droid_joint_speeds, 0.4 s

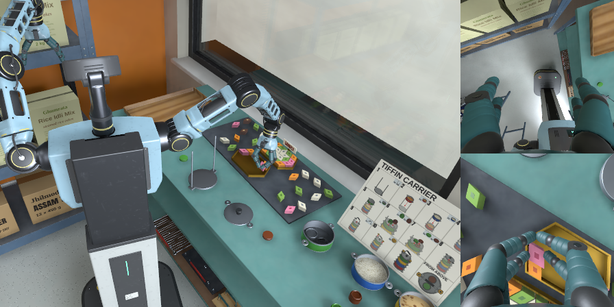R joints 8 130 -75 91 -33 64 79, 110 -616 64, -24 24 -94, 71 71 0, 0, tips 19 -8 128, 19 6 127, -19 18 131, -19 -20 131. L joints 143 9 -134 42 -33 111 -67, 511 164 439, 0 0 -100, 0 -100 0, 112, tips 19 66 131, 19 -66 131, -19 -66 131, -19 66 131. Torso joints 632. Base. Camera -946 9 1083, 71 -32 -62, -35 -93 8

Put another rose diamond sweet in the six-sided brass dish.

[-0.01, -0.06, -0.01, -0.05, 0.00, -0.01, -0.01, 1.00, 0.000, 0.000, 0.000, 0.000, 0.000, 0.000, 0.000, 0.000, 0.000, 0.000, 0.000, 0.000, 0.00, 0.00, 0.00, 0.00, 0.00, 0.00, 0.00, 0.00, 0.000, 0.000, 0.000, 0.000, 0.000, 0.000, 0.000, 0.000, 0.000, 0.000, 0.000, 0.000, 0.000, 0.000, 0.000, 0.000]
